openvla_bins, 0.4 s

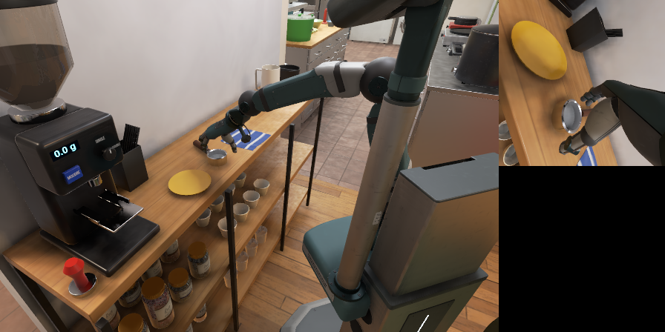R -104 -60 1024, 3 57 82, -99 -7 8, 89, tips 15 -5 124, 21 99 126, 4 99 125. Camera 554, 0 -83 -56

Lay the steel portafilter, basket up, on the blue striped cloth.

127 148 143 128 128 128 235 128 128 128 128 128 128 128 128 128
